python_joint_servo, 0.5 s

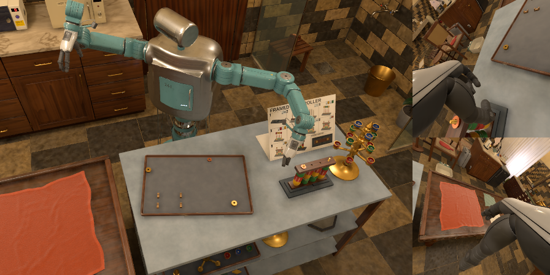R joints 123 58 -54 93 84 -115 31, 445 -363 1315, 0 0 -100, 100 0 0, 96, tips 15 -12 123, 21 106 124, 4 106 125. L joints 106 108 -95 83 105 -65 -30, 327 657 982, -9 -3 -100, -100 3 9, 21, tips 17 -22 107, 17 -72 108, 6 -44 74. Torso joints 290. Base. Camera 1449 569 2281, -64 -18 -75, -35 94 7
right.servo_j([2.138, 1.016, -0.945, 1.620, 1.468, -2.013, 0.544])
right.gripper.move(0.096)
right.move_thumb(0.015, -0.012, 0.123)
right.move_index(0.021, 0.106, 0.124)
right.move_middle(0.004, 0.106, 0.125)
left.servo_j([1.843, 1.893, -1.659, 1.446, 1.826, -1.127, -0.528])
left.gripper.move(0.021)
left.move_thumb(0.017, -0.022, 0.107)
left.move_index(0.017, -0.072, 0.108)
left.move_middle(0.006, -0.044, 0.074)
torso.move(0.290)
base.move(0.000, 0.000, 0.000)

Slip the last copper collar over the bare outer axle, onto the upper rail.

right.servo_j([2.132, 1.020, -0.945, 1.625, 1.469, -2.008, 0.545])
left.servo_j([1.851, 1.966, -1.827, 1.905, 1.819, -0.968, -0.593])
left.move_thumb(0.016, -0.022, 0.107)
torso.move(0.292)
